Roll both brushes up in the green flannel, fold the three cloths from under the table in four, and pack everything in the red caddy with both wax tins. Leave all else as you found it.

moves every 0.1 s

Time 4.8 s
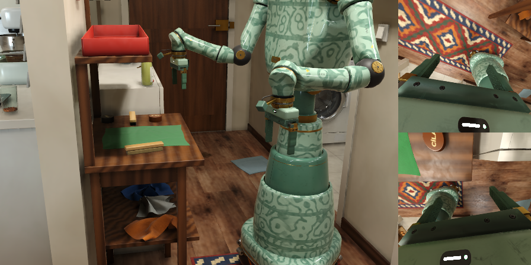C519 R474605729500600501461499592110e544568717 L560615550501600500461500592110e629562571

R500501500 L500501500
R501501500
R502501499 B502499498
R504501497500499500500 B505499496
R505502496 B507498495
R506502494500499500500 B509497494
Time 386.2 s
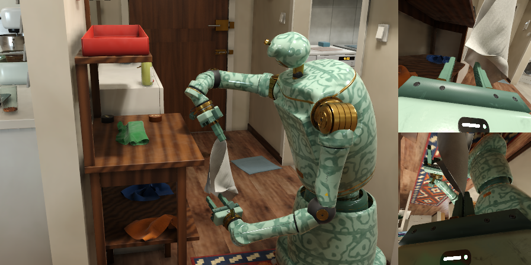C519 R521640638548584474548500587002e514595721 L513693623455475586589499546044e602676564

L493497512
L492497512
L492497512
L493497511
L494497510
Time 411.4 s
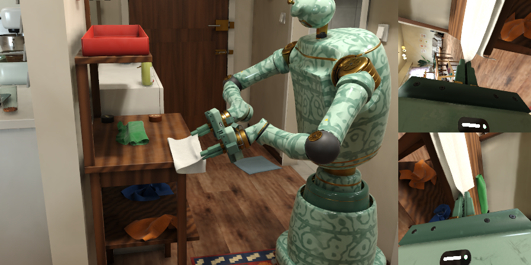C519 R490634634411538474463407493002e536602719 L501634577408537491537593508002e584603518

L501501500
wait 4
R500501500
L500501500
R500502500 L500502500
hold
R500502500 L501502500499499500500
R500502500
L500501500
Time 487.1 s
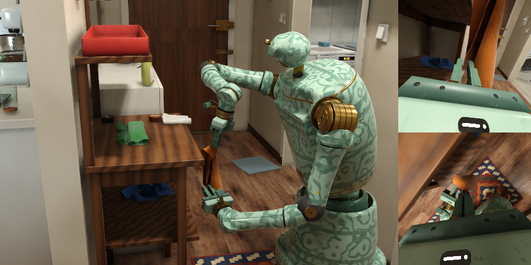C519 R513645633477597511540500591002e509583696 L506688631460480589591500541013e594675565

L501501500500500500487
hold
hold
hold
hold
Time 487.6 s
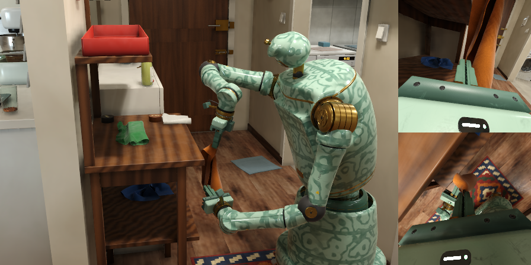C519 R513645633477597511540499591002e509583696 L506688631460480589591500541002e594675565

hold
hold
hold
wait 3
R501501500499500500500 L502501497497500499500
R501502500e501494503 L504500494494501498500
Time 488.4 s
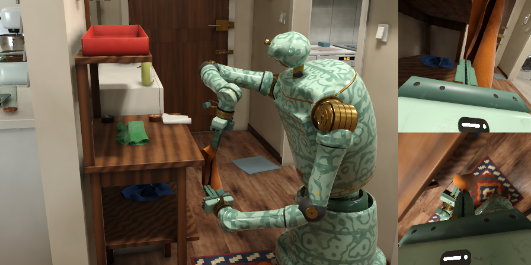C519 R513645633477597510540500591002e509583696 L506688631459481589591500541002e594675564

R501503500498499499500e502492504 L505500491492501498500
Re501495504 L506499490492501498500
R500502501498499499500 L507499489491501497500
R501503501498499499500 L507498488491501497500
R501503500498499498500 L507497487490501498500e502492469
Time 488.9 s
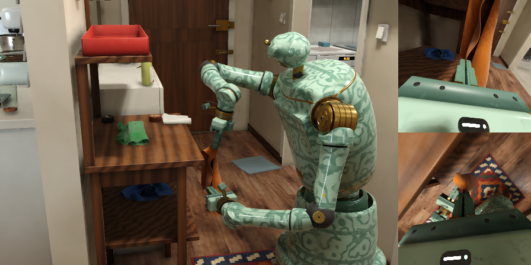C519 R513646633478597506539502592002e509582698 L509687625461499592592502539002e598674552

R501503500498498498500 L507497487489501498500
R501504500497498498500 L507496486488501497500
R502504501497499499500 L507495486488501496500
R501504500497499499500 L508494485488501496500
R501504500497498498500 L508495485487501497500
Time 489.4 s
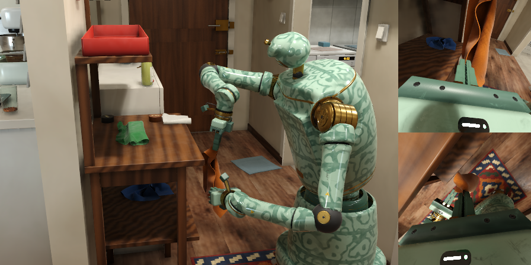C519 R513648633481598501536506593002e509586701 L513684617462522590593505538002e597667535

R501505500497498498500 L508494485486502497500
R501504500497498499500 L508493485485502496500
R502505500497498498500 L509492484484502495500
R502505500496498498500 L508490483484501495500
R502505501496498498500 L508489482483501495500
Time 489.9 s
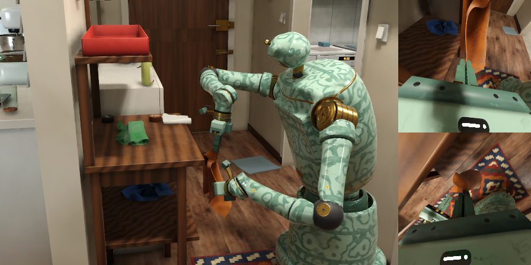C519 R514650633485599495533510594002e509591705 L517680609467548581594508534002e592656520

R502505501497498498500 L509488482483501495500
R502505500497499498500 L508486482483501495500
R502506500497499498500 L508485484483501495500
R502506500496498498500 L507484486483502494500
R502506500496498499500 L506484488483502494500
